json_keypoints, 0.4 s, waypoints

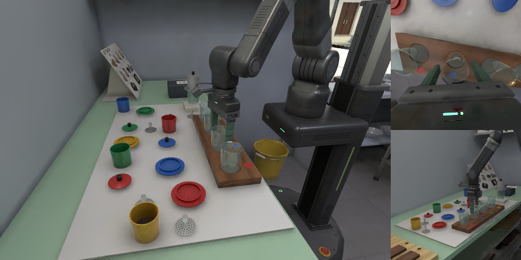R 438 135 86, 0 0 -100, 26 -97 0, 79. Base. Camera 620 716 409, -15 -87 -46, -99 16 1
{"arm": {"points": [437.4, 134.9, 205.5, 424.9, 182.5, 85.5, 450.7, 87.1, 85.6]}, "base": [0.0, 0.0, 0.000]}

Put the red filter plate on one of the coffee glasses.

{"arm": {"points": [437.6, 134.4, 218.4, 425.0, 182.6, 98.4, 451.1, 86.3, 98.4]}}
